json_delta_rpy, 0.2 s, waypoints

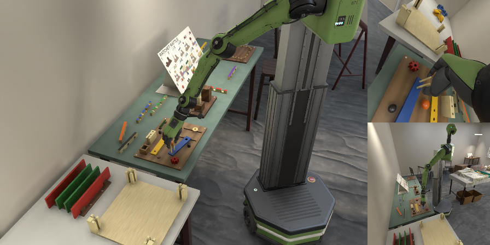R 37 -682 59, -18 -10 -98, 64 -76 -4, 17, tips 15 24 124, 15 69 126, 7 43 74, -10 40 66. Base. Camera 1268 -816 1131, -78 12 -61, 19 98 -5

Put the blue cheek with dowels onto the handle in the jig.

{"arm": {"position": {"x": 0.1, "y": 0.0, "z": -0.1}, "rotation": {"roll": 0.1, "pitch": 0.1, "yaw": 0.0}, "grip": 0.11, "thumb": {"thumb_x": 0.0, "thumb_y": 4.0, "thumb_z": 0.0}, "index": {"index_x": 0.0, "index_y": -6.0, "index_z": 0.0}, "middle": {"middle_x": 0.0, "middle_y": 0.0, "middle_z": 0.1}, "ring": {"ring_x": 0.0, "ring_y": 0.2, "ring_z": -0.5}}}
